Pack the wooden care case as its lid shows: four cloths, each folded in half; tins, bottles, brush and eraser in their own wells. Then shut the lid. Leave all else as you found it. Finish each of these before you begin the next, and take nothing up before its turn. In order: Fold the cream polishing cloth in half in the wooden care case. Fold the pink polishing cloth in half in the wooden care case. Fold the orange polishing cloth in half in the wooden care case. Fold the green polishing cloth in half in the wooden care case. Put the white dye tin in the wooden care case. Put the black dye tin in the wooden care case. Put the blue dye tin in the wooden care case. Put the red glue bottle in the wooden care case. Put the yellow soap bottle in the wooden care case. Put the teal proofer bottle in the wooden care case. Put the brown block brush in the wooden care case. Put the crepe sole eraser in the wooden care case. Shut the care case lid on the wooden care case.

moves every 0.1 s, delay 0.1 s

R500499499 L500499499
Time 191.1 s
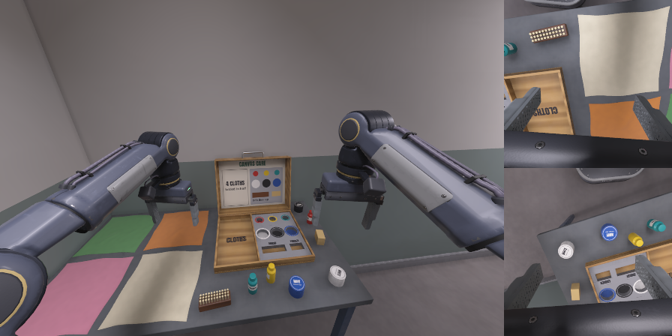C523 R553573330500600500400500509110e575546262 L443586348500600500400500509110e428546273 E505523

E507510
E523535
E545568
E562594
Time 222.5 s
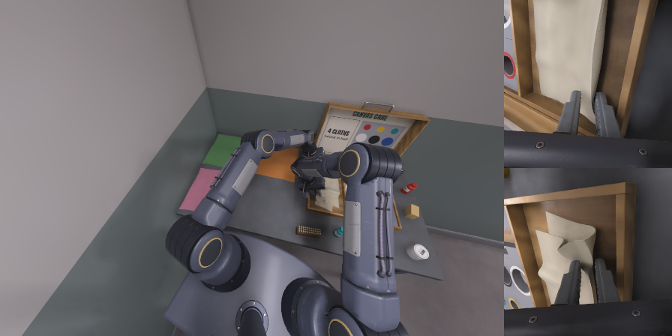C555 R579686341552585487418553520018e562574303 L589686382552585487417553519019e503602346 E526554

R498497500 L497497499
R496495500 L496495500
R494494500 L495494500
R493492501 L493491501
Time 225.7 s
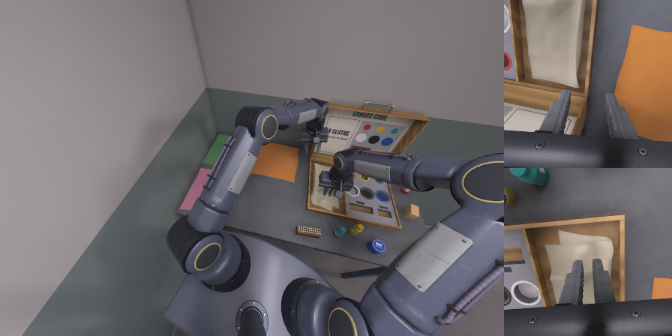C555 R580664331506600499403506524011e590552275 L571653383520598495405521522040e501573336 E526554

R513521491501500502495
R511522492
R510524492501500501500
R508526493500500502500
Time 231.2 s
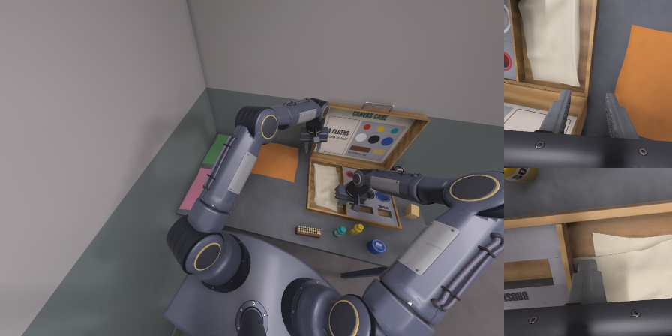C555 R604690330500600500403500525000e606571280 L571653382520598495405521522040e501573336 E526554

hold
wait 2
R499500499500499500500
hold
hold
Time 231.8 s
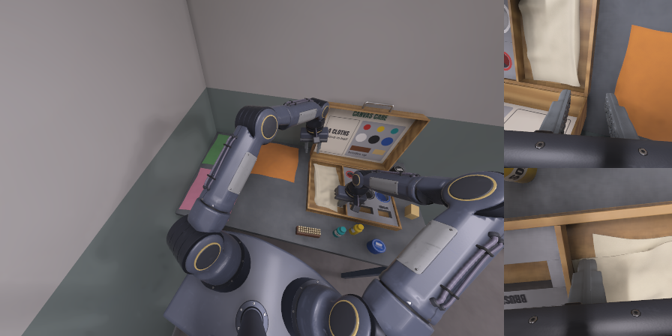C555 R604690330500600500403500524000e606571280 L571653382520598495405521522040e501573336 E526554

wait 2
R499501499
R498500497
R496500495
R496500494
R496500495
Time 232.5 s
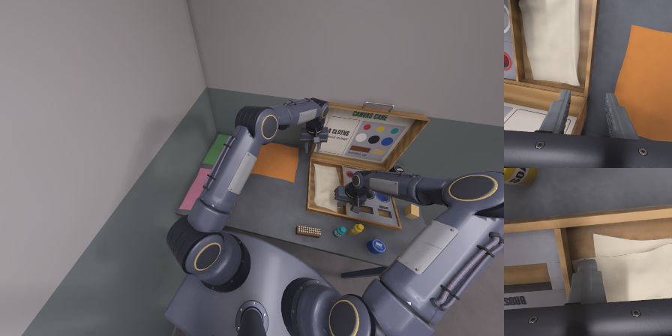C555 R603690330500600500403500524000e606571280 L571653382520598495405521522040e501573336 E526554

R497500495
R496500495
R496500494
R496500494
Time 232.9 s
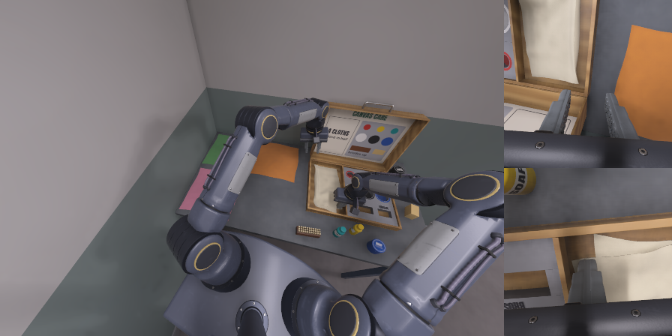C555 R602690328500600500403500524000e605569279 L571653382520598495405521522040e501573336 E526554

R497501495
R497500495
R496500495
R497500496
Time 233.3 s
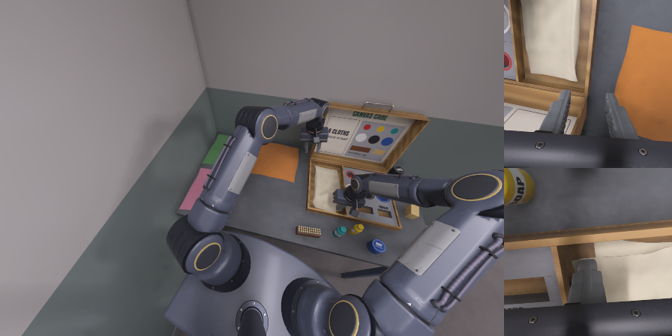C555 R601690326500600500403500524000e605568279 L571653382520598495405521522040e501573336 E526554

R498500497
hold
hold
hold
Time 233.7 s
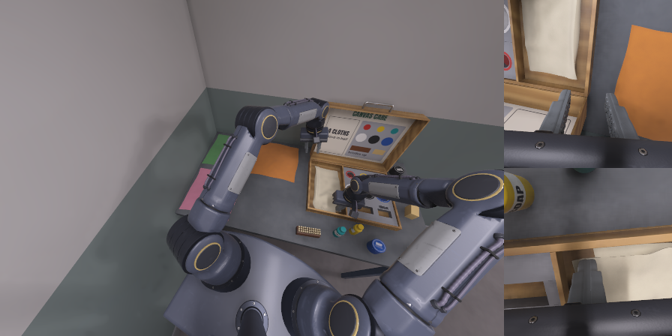C555 R600690325500600500403500524000e605568279 L571653382520598495405521522040e501573336 E526554

R499497499
R499494499
R499489500
R499486500500500500510
R499482500500500500507
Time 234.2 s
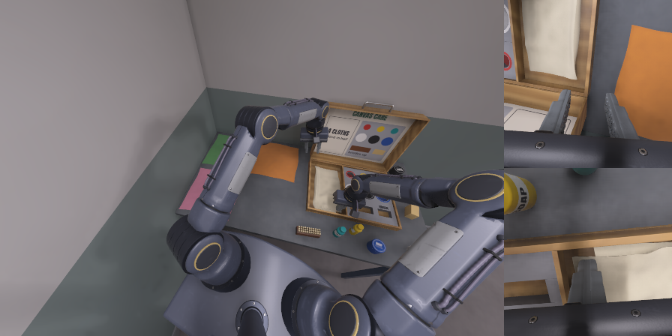C555 R600688325500600500403500524000e604566278 L571653382520598495405521522040e501573336 E526554

R499479500500500500511
R497476500
R493475501500500500520
R486474503
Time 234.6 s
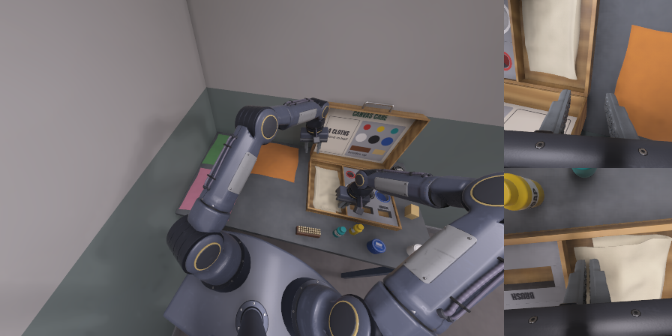C555 R599680325500600500403500524004e603561274 L571653382520598495405521522040e501573336 E526554

R480472504500500500527
R474471505
R471472505500500500509
R471473504
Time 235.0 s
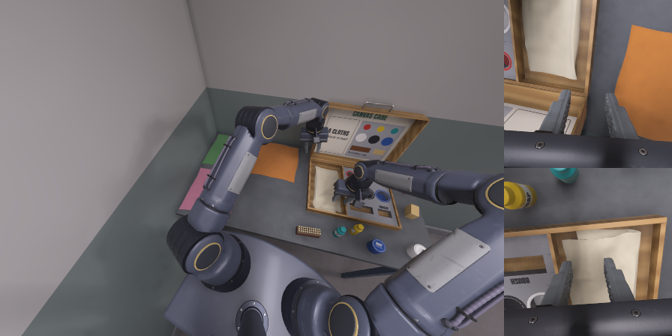C555 R592669327500600500403500524037e599555271 L571653382520598495405521522040e501573336 E526554

R471473503499500500507
R471474502
R471477502500500500504
R472480500
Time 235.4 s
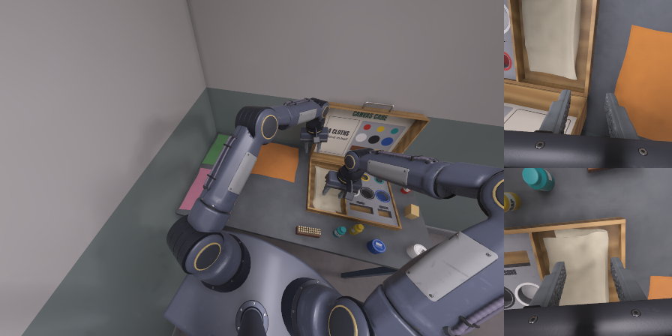C555 R580658328500600499403500524053e592549269 L571653383520598495405521522040e501573336 E526554

R473482499
R479486498
R485490498
R491495499
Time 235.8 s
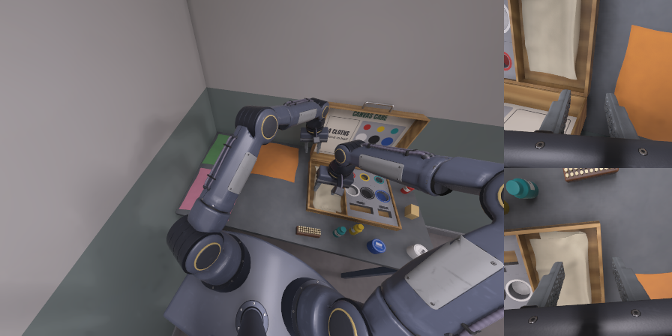C555 R570651328500600500403500524057e588546267 L571653383520598495405521522040e502573336 E526554

hold
hold
R500499499
R499499499 L498499499
R494499499 L494499498500500501500
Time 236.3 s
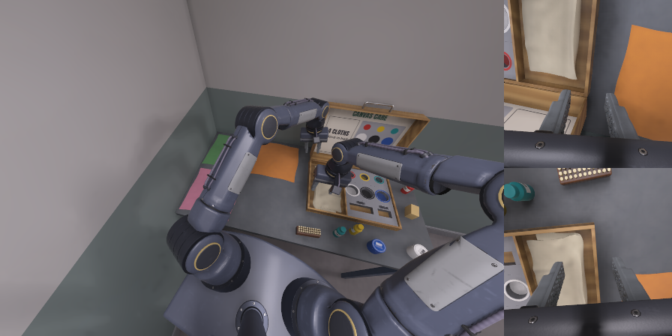C555 R568649328500600500403500524057e587545267 L571653383520598495405521522040e502573336 E526554

R487500499 L489498497501500502503
R480500500 L482497496501500502500
R474500500500500500496 L475497494501500503504
R467500500e489502511 L468498494501500504500
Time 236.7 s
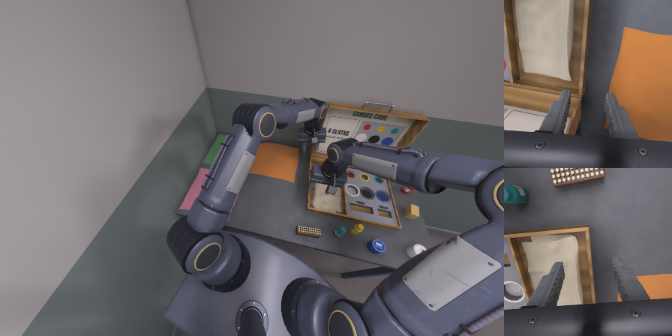C555 R563649328500600500403500524057e585545268 L567652382518598495404519523043e499570336 E526554

R461501500500501500493e486502513 L464497493501501505500
R455502500e481502515 L459497493501501505500
R451501500501500500500e477502516 L456498492501501505504
R452502500 L455499492502500505500
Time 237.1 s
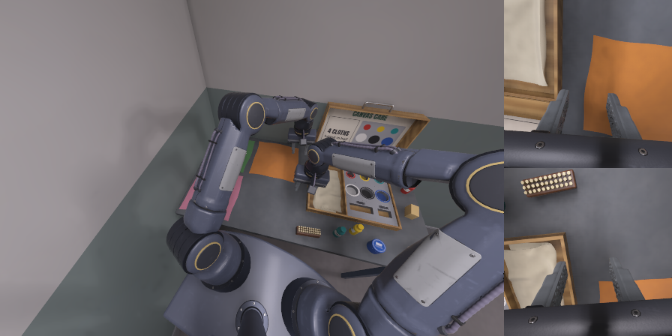C555 R548650329500600499403500525050e579545273 L552652379512599497404513524044e491562333 E526554

R452503499 L455499492501500505500
R452503499 L456499493501500504500
R451503499 L455499493501500503500
R450504498 L454500493500500502500
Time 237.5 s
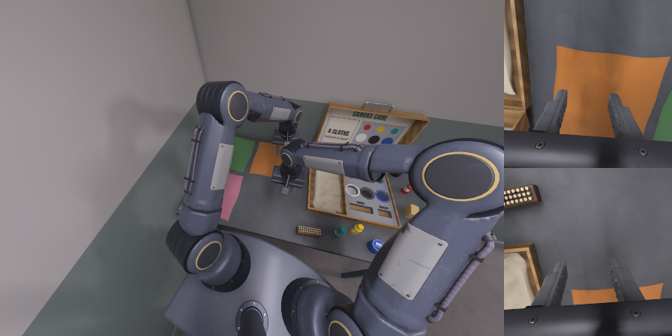C555 R528651329500600500403500524050e568547280 L534652376506600499403506524048e482554330 E526554

R449504497 L453502493500500502500
R448505497 L452503494500500502500
R448505497 L452504493500500502500
R448506497 L451506493500500502500
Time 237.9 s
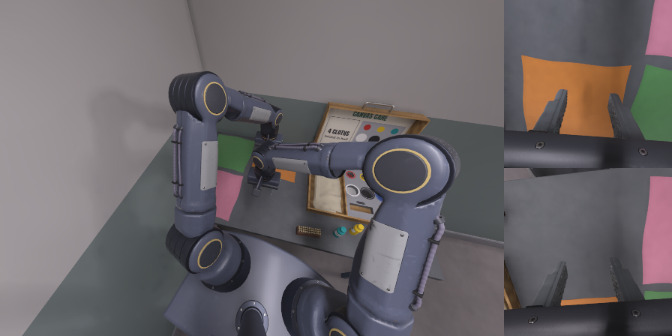C555 R507653328500600500403500524050e554550285 L515653374503600499403504524048e471548326 E526554

R448507496e465516511 L451507493
R448508496 L452508495501500501500
R451508497 L455509495501500501500
R453509497 L456510495500500502500
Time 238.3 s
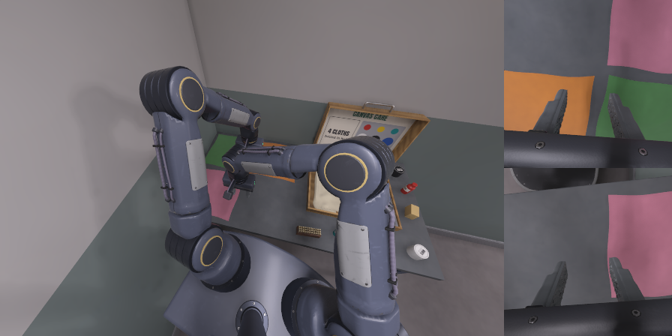C555 R485656327501600500403501524050e539556289 L495656372502600500403502524048e461545323 E526554

R457510497 L459510496
R461510498 L463511497
R464511499 L466512498
R468513499 L469513499
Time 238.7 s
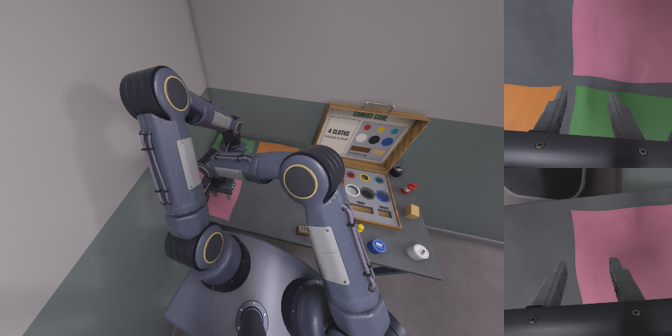C555 R467661327500600500403500524050e525564291 L477661371501600500403501524048e454545322 E526554

R471515500 L472515499
R474518500 L475518500
R476522500 L477521500
R479524500 L480523500
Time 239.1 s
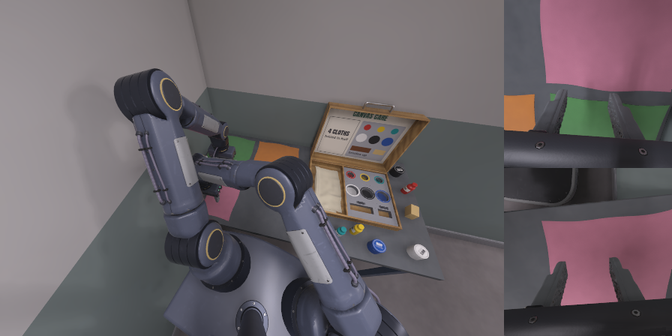C555 R454667327500600500403501524050e514573291 L465668371500600500403501524048e449547324 E526554

R482523500 L483523500
R486521500 L486521500
R490518500 L490517501
R493514500 L494513500
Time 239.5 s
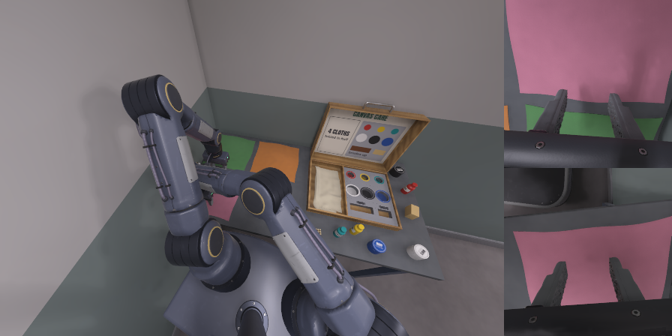C555 R446677327500600500403500524050e506583291 L457677371500600499403501524048e447553329 E526554

R495510500 L496509500
L498504500
hold
hold
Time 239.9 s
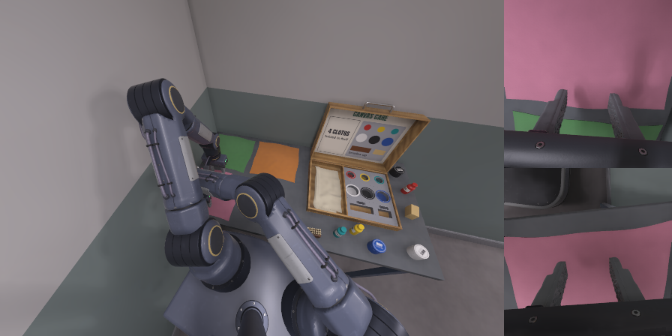C555 R444682328500600500403500524050e504588291 L455682372500600500403500524048e446556332 E526554

hold
L500499498
hold
R501500498
hold
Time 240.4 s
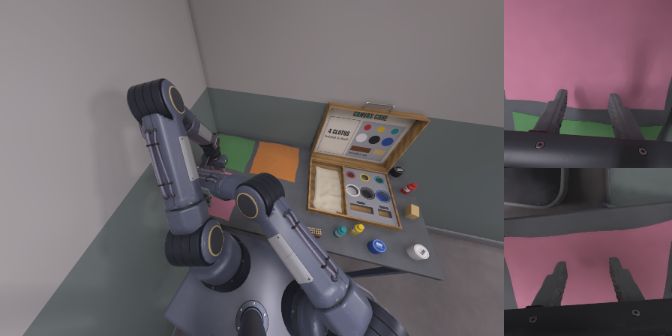C555 R444682328500600500403500524050e504588291 L455682372500600500403500524048e446556332 E526554

hold
R501499499
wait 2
R501502499 L501503500
R501506498 L501507500
R501510499 L501510500
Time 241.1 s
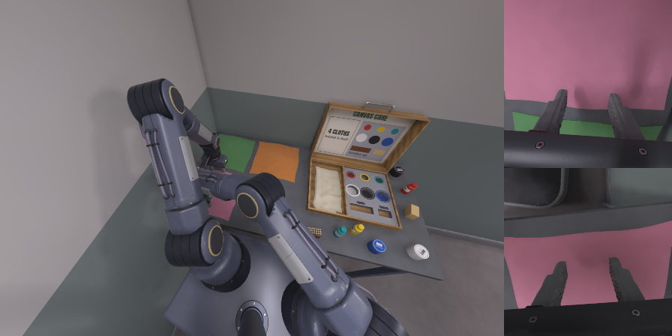C555 R444682328500600500403500524050e504588291 L455682372500600500403500524048e447556333 E526554

R501512499 L501511500
R501513499 L502512500501500500500
R501513498 L502513500
R501511498 L501511500
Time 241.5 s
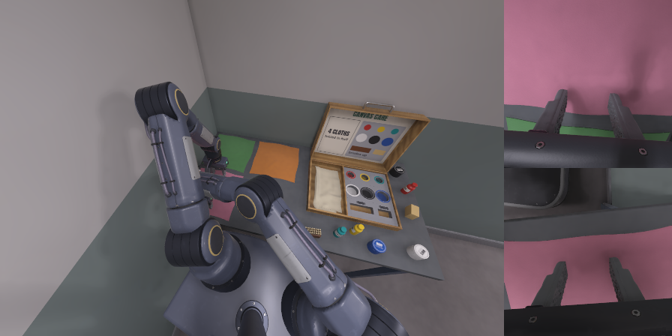C555 R444687328500600500403500524050e503591292 L455687372500600500403500524048e447559336 E526554

R501509498 L501509500
R501505499
hold
hold
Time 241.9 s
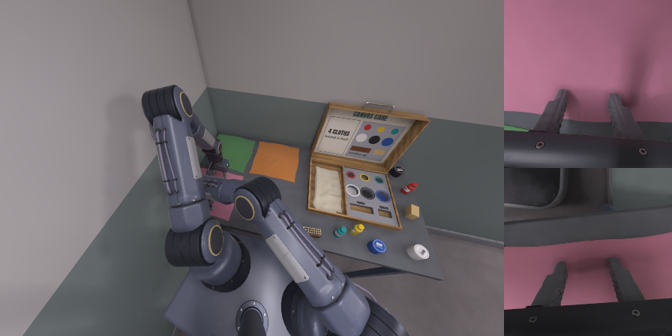C555 R444691327500600500403500524050e503593292 L456691372500600500403500524048e448562338 E526554

hold
hold
hold
hold
L501499499
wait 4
R501501498 L501501499
R501503498 L501502499
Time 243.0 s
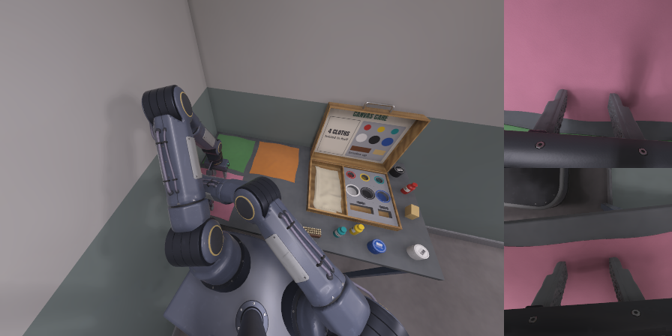C555 R444691327500600500403500524050e503593292 L456691373500600500403500524048e448562338 E526554

R501503499 L500502499
R500502499 L500501499
R500503499500500500497 L500502499
L500502499
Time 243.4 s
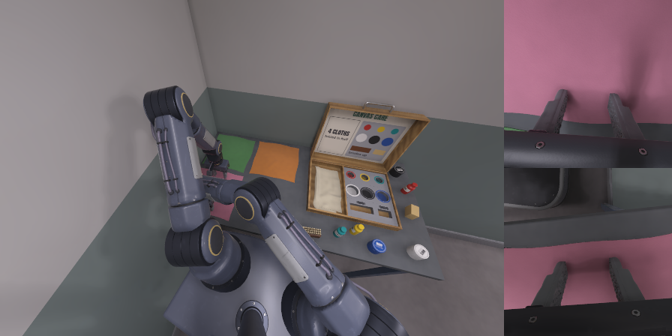C555 R444692327500600500403500524050e502594292 L456692373500600500403500524048e448563339 E526554

L500503499
R500503499500500500493 L500503499500500501492
L500502499
L500502499500500500500
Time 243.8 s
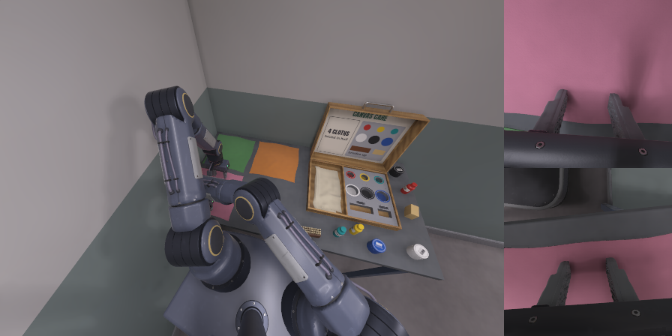C555 R444693328500600500403500524042e502595293 L456693373500600501403499524048e449563340 E526554

hold
R501502499 L500501498
hold
R501502499500500500493 L500502498500500500494
hold
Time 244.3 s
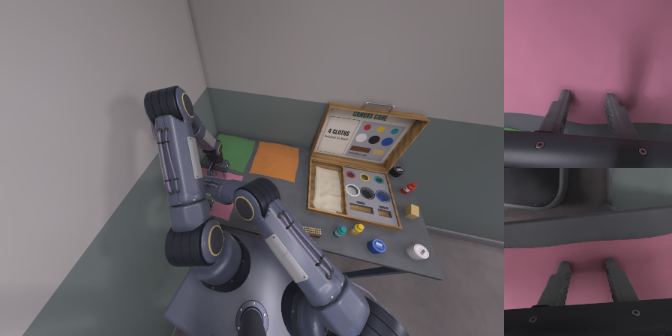C555 R444692328500600500403500524041e502595292 L456693373500600501403500524041e448563339 E526554

L500501498
R501503499501500500504
hold
L500502498
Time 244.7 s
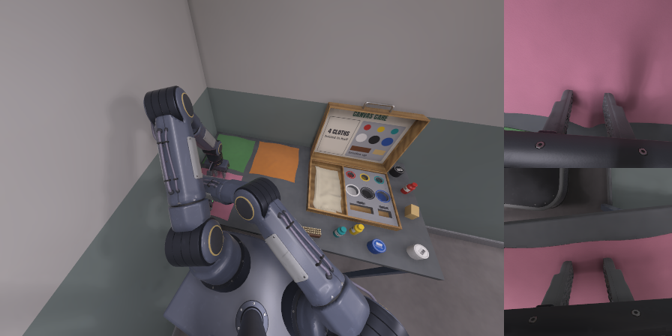C555 R444692328500600500403500524035e502595292 L456693373500600501403500524036e448563339 E526554

R501502498500500499494 L500502498500500500493
hold
R501503499500500500493
R501503498500500500504 L501501498500500501504
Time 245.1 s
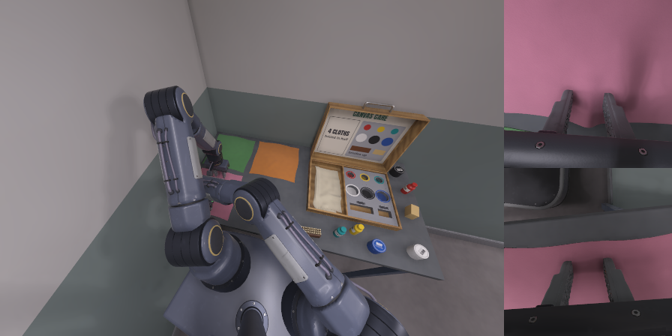C555 R444692328500600500403500524035e502595292 L456693373500600501403500524036e448563339 E526554

L501502498
hold
R501502498500500500493 L500502498499500500494
R501503498
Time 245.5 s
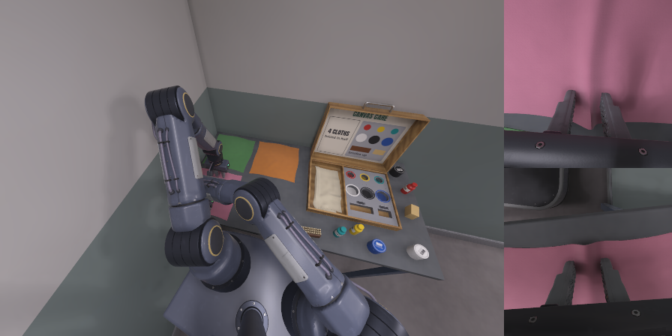C555 R444692328500600500403500524030e502595292 L456693373500600501403499524029e449563339 E526554

L501501498500500500500
R501503498500500500504
L500502499
hold
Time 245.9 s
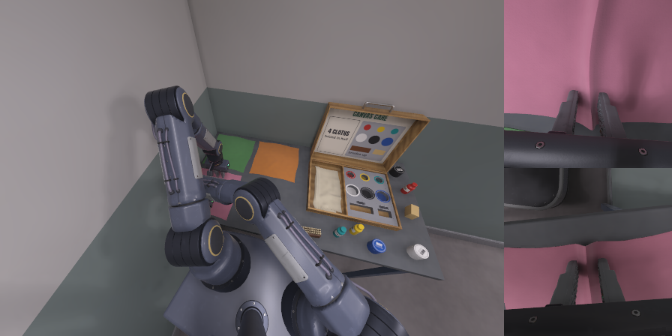C555 R444692328500600500403500525023e502595292 L456693373500600501403500524023e449563339 E526554

R501502498500500499493 L500502498500500500494
hold
R501503498
R501503498500500500504 L500501498
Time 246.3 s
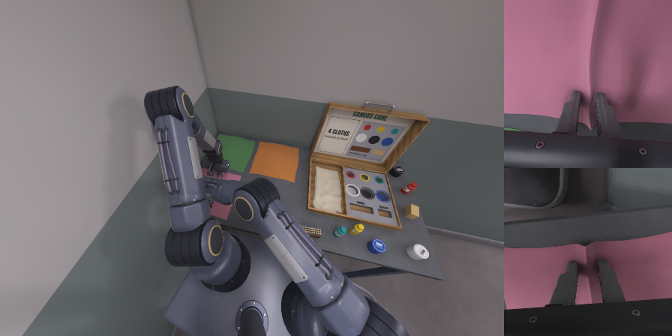C555 R444692328500600500403500525024e502595292 L456693373500600501403500524018e448563339 E526554

R501503498500500500490
L500502498
R501503498500500500493 L500502498500500500493
hold
